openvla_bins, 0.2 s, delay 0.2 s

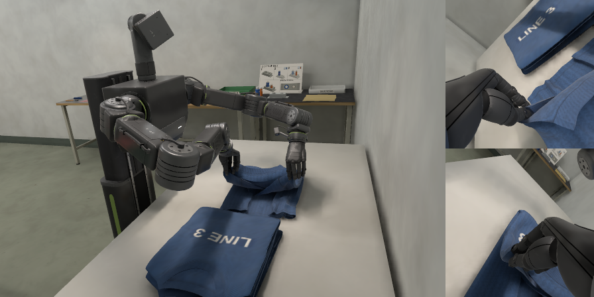R 17 83 1129, 8 93 35, 33 -35 88, 0, tips 13 33 106, 19 44 106, 8 45 107, -11 38 102, -23 40 92. L 233 95 1051, 7 94 35, 33 -35 88, 0, tips 13 -31 105, 18 -43 106, 2 -40 104, -11 -39 102, -23 -40 92. Base. Camera 583, -8 -94 -34

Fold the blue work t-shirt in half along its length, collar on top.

126 141 124 128 128 128 0 128 128 128 128 128 128 128 128 128 128 128 128 128 128 128 127 141 126 128 128 128 0 128 128 128 128 128 128 128 128 128 128 128 128 128 128 128 128 128 128
